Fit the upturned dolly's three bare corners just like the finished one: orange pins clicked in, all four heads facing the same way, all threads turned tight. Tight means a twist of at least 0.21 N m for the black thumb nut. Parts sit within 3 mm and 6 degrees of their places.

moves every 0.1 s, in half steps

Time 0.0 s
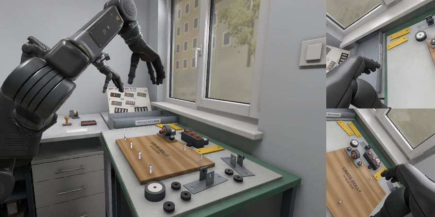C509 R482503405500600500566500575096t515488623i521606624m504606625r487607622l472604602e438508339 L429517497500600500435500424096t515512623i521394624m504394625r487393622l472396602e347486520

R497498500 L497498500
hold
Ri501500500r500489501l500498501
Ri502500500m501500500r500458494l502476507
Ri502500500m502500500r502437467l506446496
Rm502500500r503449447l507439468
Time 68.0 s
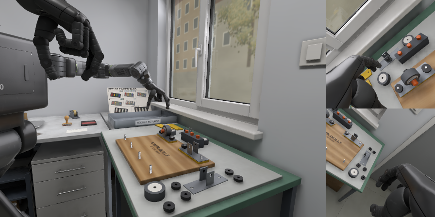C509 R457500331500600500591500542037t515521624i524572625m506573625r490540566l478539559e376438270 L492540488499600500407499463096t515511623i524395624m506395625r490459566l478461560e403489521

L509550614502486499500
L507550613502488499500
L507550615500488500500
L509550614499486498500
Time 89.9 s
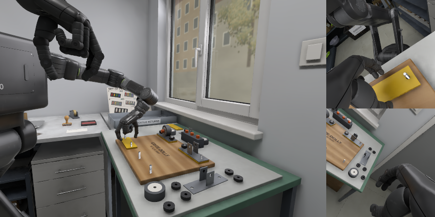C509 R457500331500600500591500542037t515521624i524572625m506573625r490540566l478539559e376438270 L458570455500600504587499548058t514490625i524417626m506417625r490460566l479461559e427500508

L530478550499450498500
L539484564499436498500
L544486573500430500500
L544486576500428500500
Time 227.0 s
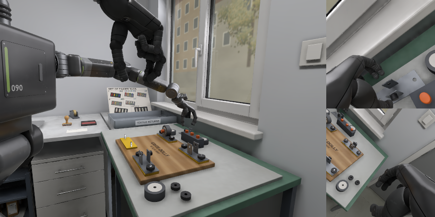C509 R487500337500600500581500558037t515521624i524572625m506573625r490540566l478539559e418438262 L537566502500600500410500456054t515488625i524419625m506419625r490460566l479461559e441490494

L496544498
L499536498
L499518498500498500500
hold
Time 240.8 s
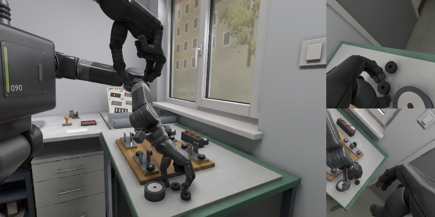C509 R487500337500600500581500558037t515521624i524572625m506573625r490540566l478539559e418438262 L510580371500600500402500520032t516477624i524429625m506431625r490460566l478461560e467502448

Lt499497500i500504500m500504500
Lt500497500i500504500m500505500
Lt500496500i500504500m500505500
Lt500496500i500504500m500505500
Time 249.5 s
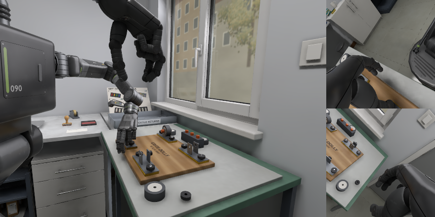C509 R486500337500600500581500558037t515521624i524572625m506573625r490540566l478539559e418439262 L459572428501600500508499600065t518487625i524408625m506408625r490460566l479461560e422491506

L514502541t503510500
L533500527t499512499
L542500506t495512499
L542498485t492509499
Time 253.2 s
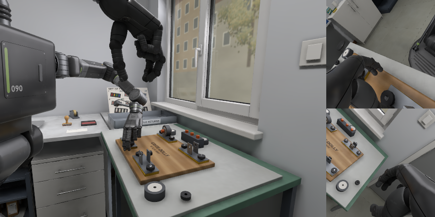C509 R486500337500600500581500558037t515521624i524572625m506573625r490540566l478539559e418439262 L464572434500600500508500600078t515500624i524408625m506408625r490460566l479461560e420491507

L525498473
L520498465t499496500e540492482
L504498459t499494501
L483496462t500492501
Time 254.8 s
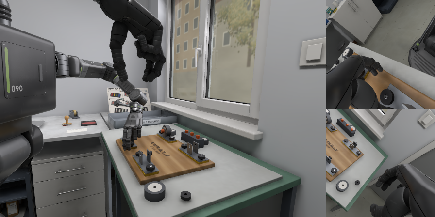C509 R486500337500600500581500558037t515521624i524572625m506573625r490540566l478539559e418439262 L463572435500600500508500600079t515502624i524408625m506408625r490460566l479461560e419491508

hold
Lt500496501i500502500m501503501
L501500504t500491500i500508500m501509500
L502500511t500487500i500512500m500512500
L500502516i500512500m500512500
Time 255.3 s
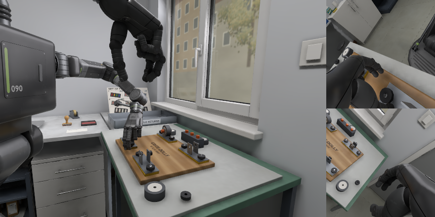C509 R486500337500600500581500558037t515521624i524572625m506573625r490540566l478539559e418439262 L464572436500600500508500600062t515492624i524415626m507415625r490460566l479461560e419491508

L502502517t500489500i500512500m500512500
L500500516502500499500t500501500i500501500m500501500
L500500513502496499500t500495500i500502500m500502500r500500499l500500499
L501500507502472499500t501500500i500503500m500502500r500499500l501500500e480490507
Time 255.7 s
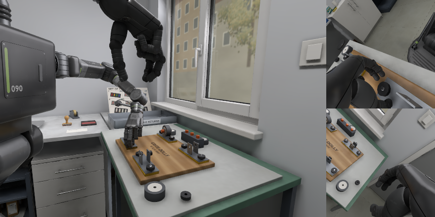C509 R486500337500600500581500558037t515521624i524572625m506573625r490540566l478539559e418439262 L464573439500600500507500600048t515486624i524422626m506423625r490460566l479461560e417491509

L500500503500446500500t500496500i500505500m500505500
L500498500500434500500t500496500r500500501
L499498498500436500500i500502500
L499498498499460498500t501491499i499505499m500504499r500500498l500500498e471506506
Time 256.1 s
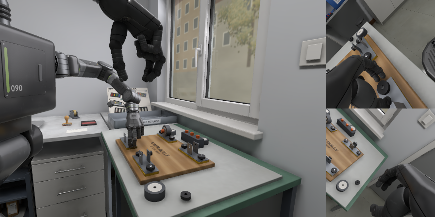C509 R486500337500600500581500558037t515521624i524572625m506573625r490540566l478539559e418438262 L464573440500600501466499594038t515481624i524427626m506428625r490460566l479461560e409490511

L499498498499482498500t502484497i499508498m500508498r500500497l500500497
L500498500500496500500t501500500i500499500m500499500r500500501l499500500
Lt500504501r500500502l500500502
Lt499504501i501499501m500500501l500500502
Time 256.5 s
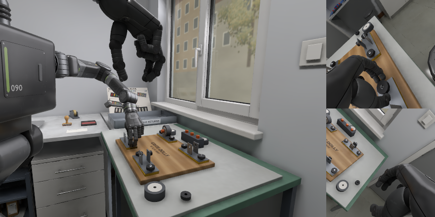C509 R486500337500600500581500558037t515521624i524572625m506573625r490540566l478539559e418438262 L464573440501600500459500591032t516476624i523429625m506429625r490460566l478461559e407490512

L502498496i500508500m500509500
Lt500495499i500502500m500501500
Lt501482496i499506498m500505498r500500498l500500498
Lt500499500i500503500m500503500r500500499l501500500
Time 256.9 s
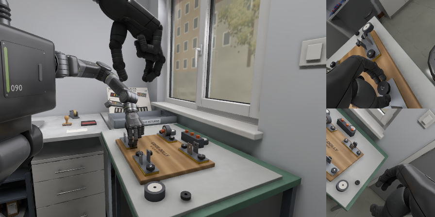C509 R486500337500600500581500558037t515521624i524572625m506573625r490540566l478539559e418438262 L464573440501600501459500591027t515475624i523434625m506433625r490460566l479461559e407490511

Lm500504501
L502496496500506500500t500497500i500499501m500499501r500500501l500500501
L500498497501532502500t502481495i499504498m500504497r500500499l500499499e513512497
L500500500501558502500t503468489i498511495m499511494r500500497l500500497
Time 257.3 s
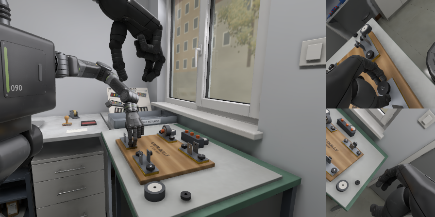C509 R486500337500600500581500558037t515521624i524572625m506573625r490540566l478539559e418438262 L464573440500600501467499594024t515475624i523436625m506436625r490460566l479461559e408491511

L500500497498576501500t504464485i498515494m499514493
L499498496497588500500t503467486r500500497l501500497
L499496496498594501500t502467486i498517494m500514494r500500497e576502472
L499496496500596500500l501499498
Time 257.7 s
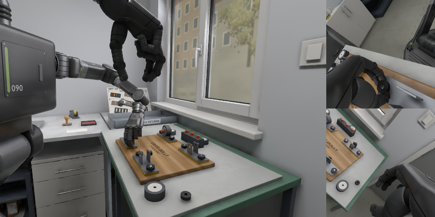C509 R486500337500600500581500558037t515521624i524572625m506573625r490540566l478539559e418438262 L464573440500600500525500597020t516472624i523436624m506437624r490460562l479461556e420493507

L499496496500590500500r500500497l500500498
L497496497500582500500
L497498497500576500500r500499497l500500498e561500463
L497498497500574500500
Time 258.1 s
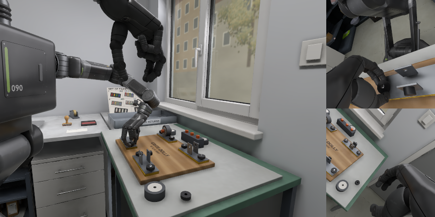C509 R487500337500600500581500558037t515521624i524572625m506573625r490540566l478539559e418438262 L464573440501600499575500566020t516472624i523436625m507437624r491460559l479460553e433494500

L499496498501574502500
L499496498501574502500t501467486r499499499l500499499
L497496500500574500500e547496460
L497496500500574500500
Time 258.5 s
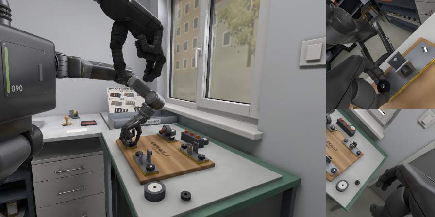C509 R487500337500600500581500558037t515521624i524572625m506573625r490540566l478539559e418438262 L464573440500600499598500519020t516471624i523435625m507437624r490459557l479459552e443494492

L500496500500560500500r500499499l500499499
L500498500501530502500t500471489i498516495m499513495
Lt499478492i499512496m499509496r500499499l500499499
Lt500474491i498514496m499511496r500499499
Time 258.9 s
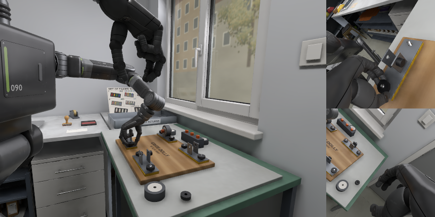C509 R486500337500600500581500558037t515521624i524572625m506573625r490540566l478539559e418438262 L464573440499600500600501493021t516471624i524435625m506437624r490458556l478458551e447494488

Lt500471489i498516495m499513495
Lt501468487i497518494m499515494
Lm499515493
L497496500
Lt500475491i499514495m500511495
Lt499478492i499513496m501509496
hold
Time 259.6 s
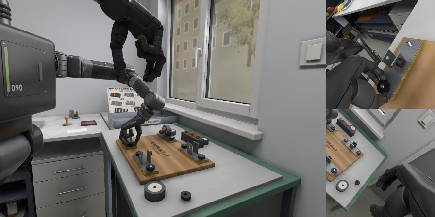C509 R487500337500600500581500558037t515521624i524572625m506573625r490540566l478539559e418438262 L464573440499600500600501493020t516471624i524435625m505437624r490457556l478458551e447493489

Lt499476491m500510495
Lt499480494i498511497m500509497
Lt500493498i499504499m500503499
L497496500502496499500t500501500i500499500m500499500
L497496500502470499500t500501500m500499500
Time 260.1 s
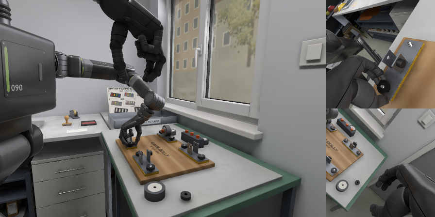C509 R487500337500600500581500558037t515521624i524572625m506573625r490540566l478539559e418438262 L464573440500600500600500496024t516474624i524434625m506436625r490457556l478458551e447493489

L497498500502442499500t500501500i500498500m500498500e473498526
L498498501500428500500t500501500i500498500m500498500
L498498501500424500500t501504500i500494500m500494500r500501501l500501501
L498498501500422500500t500505500m500494500r500501502
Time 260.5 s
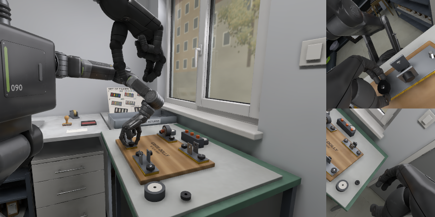C509 R487500337500600500581500558037t515521624i524572625m506573625r490540566l478539559e418438262 L464573440499600501589500546031t516477624i524430625m506431625r490458556l478459551e440494495

L499498498499424498500t500504500r500502506l501502505e446500539
L499498498499424498500t500501500r500501505l501501504
L499498498500426500500l501501506
L499498498500424500500m500499500r500502503e439494534
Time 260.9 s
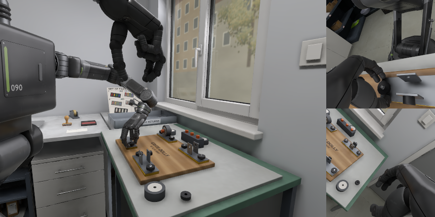C509 R486500337500600500581500558037t515521624i524572625m506573625r490540566l478539559e418438262 L464573440499600500552500585036t515479624i524428625m506428625r490459562l479460557e429494503

L500498500500424500500r500502503l500501504
L500498500500424500500r500501503l500500502
L500498500500424500500l500500501
L499498498500424497500
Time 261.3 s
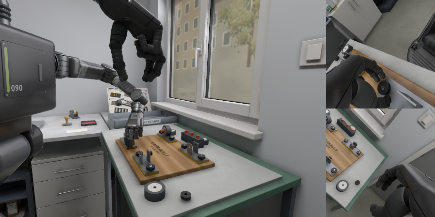C509 R486500337500600500581500558037t515521624i524572625m506573625r490540566l478539559e418438262 L464573440499600500499500600036t515479624i524428625m506427625r490461565l478461560e416493509

L499498498502430499500r500499501
L499498498500456500500
hold
hold
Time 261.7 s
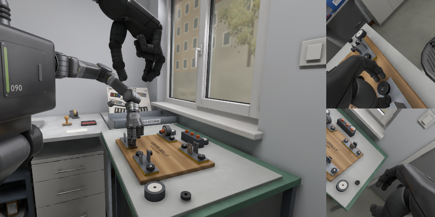C509 R486500337500600500581500558037t515521624i524572625m506573625r490540566l478539559e418438262 L464573440500600500473500596036t515479624i524428625m506427625r490460566l478461560e409492511

L500498500500500500500
L500498500t500498500i500503500m500502500
L500500500t500492500i500508500m500508500
L500500500499498498500t500489500i500511500m500511500
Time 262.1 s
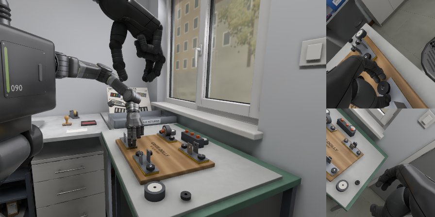C509 R486500337500600500581500558037t515521624i524572625m506573625r490540566l478539559e418438262 L464573440500600500473500596028t515475624i524433625m506432625r490460566l478461560e409492511

Lt500496500i500502500m500501500
L500498500500500500500t501487496i499504498m500503498r500500498l500500498
Lt502474490i498509496m500508495r500500497l501500497
Lt503467486i498515495m499514494
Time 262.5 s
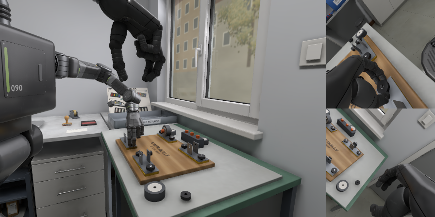C509 R486500337500600500581500558037t515521624i524572625m506573625r490540566l478539559e418438262 L464573440500600500472500596021t516471624i523435625m506435624r490460563l479461557e408492511

L502498496t503469487i498514495r500500497l501499497
L502498496500504500500t503468486i498517494m499515494r500500497
L502498496500524500500m500515494l500500498e522496495
L502498496500546500500r500500497l500500498
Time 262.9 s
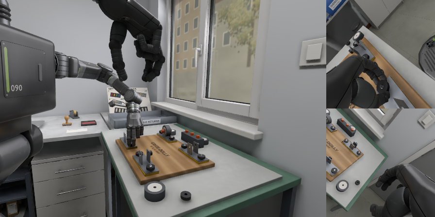C509 R486500337500600500581500558037t515521624i524572625m506573625r490540566l478539559e418438262 L464573440500600500483500599020t517470624i524436624m505436624r490460560l479460555e410492511

L502498496500558500500t502468486l500500498
L499498496500562500500
L499498496500562500500t500467486r500499498l500499498
L499498496500564500500e551504480
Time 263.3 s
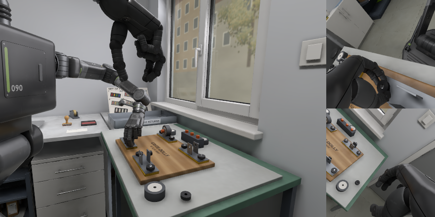C509 R486500337500600500581500558037t515521624i524572625m506573625r490540566l478539559e418438262 L464573440500600500525500597020t518471624i524436624m505436624r491459558l479459552e419493508

L497498497500562500500
L497498497498560501500t498467486m500513495r499499499l500499499
L497498497498538501500e535496483
hold
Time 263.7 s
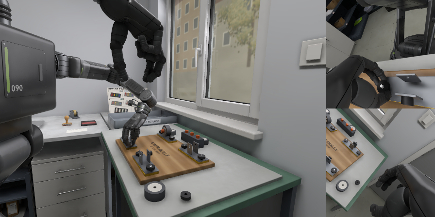C509 R487500337500600500581500558037t515521624i524572625m506573625r490540566l478539559e418438262 L464573440500600499555500584019t520471624i524436624m505437624r490459557l478458551e427494504

L497498497500504500500t496467486r500498499
hold
L497498497500506500500
L497498497500522500500
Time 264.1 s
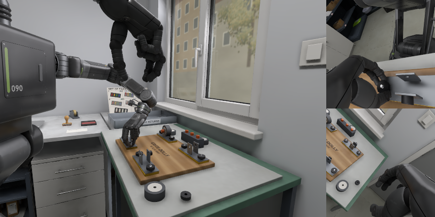C509 R486500337500600500581500558037t515521624i524572625m506573625r490540566l478539559e418438262 L464573440500600500557500582019t520471624i524436624m505437624r490457556l478458551e428493503

L497498497500538500500t495467486i497516495
L497498497500548500500
L497498497500548500500
L497498497501532502500t493467486i498517494
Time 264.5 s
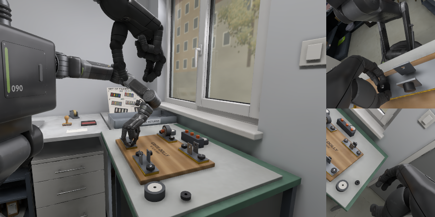C509 R487500337500600500581500558037t515521624i524572625m506573625r490540566l478539559e418438262 L464573440500600499579500561019t521470624i523435625m505437624r490457556l478458551e434494500

hold
L496498498500504500500
Lt491468486
Lt496476491i499513496m501509496
Lt497491498i500505499m500503499
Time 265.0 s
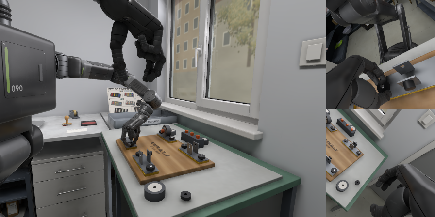C509 R487500337500600500581500558037t515521624i524572625m506573625r490540566l478539559e418438262 L464573440500600500580500560019t521470624i523435625m505437624r490457556l478458551e435494499

Lt500501500i500499500m500499500
Lt499501500i500499500
Lt499501500i500498500m500498500
Lt499501500i500497500m500497500
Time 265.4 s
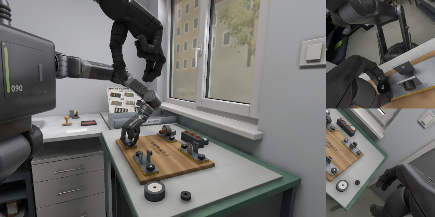C509 R486500337500600500581500558037t515521624i524572625m506573625r490540566l478539559e418438262 L464573440500600500581500559024t522474624i523434625m505436624r490457556l478458551e435494499

Lt498505499i500494500m500493500r500501501l500501501
Lt495507500m501493501r500501502l500500503
Lt494506500r500502506l501502505
L500498500t496502500i501499500r500501504l500501503
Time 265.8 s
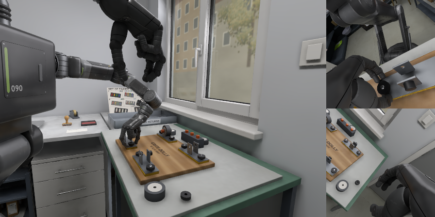C509 R486500337500600500581500558037t515521624i524572625m506573625r490540566l478539559e418438262 L464573440500600500581500559037t517480624i523428625m506429625r490458558l478459554e435494499

Lt498500500i501499500m501499500r500501507l501502505
Lt499499500r500501505
Lm500499500
Ll500500502
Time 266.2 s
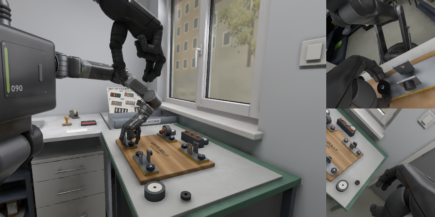C509 R486500337500600500581500558037t515521624i524572625m506573625r490540566l478539559e418438262 L464573440500600500581500559037t515479624i524427625m506427625r490460566l479461559e435494499

Lr500500501l500500501
Lt500498500i500502500m500502500
Lt500492500i500508500m500508500
L498496501t500489500i500512500m500512500
Lt500498500i500501500m500501500
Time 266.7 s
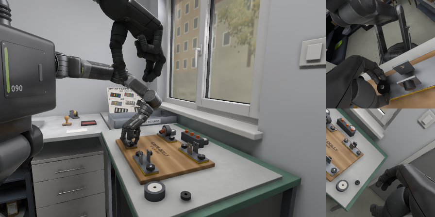C509 R487500337500600500581500558037t515521624i524572625m506573625r490540566l478539559e418438262 L464573440500600500581500559024t515474625i524435626m506435626r490460566l479461560e435494499

Lt501488497i499504499m500503498r500500498l500500498
Lt503475491i498510496m500509495r500500497l501500497
Lt504466485i498515494m499515493
Lt504468487r500500497l501499497
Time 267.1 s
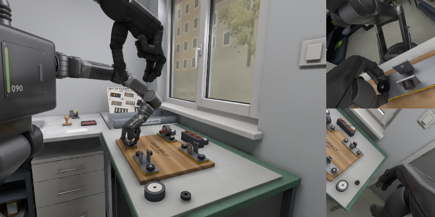C509 R487500337500600500581500558037t515521624i524572625m506573625r490540566l478539559e418438262 L464573440500600500581500559020t514470623i524435625m506436624r490460563l479461557e435494499

L496496498500504500500t505467486i498517494m499515494r500500497
L496496498500526500500l500500498
L496496498500552500500r500500497l500500498e536494474
L496498501502566499500l500500498
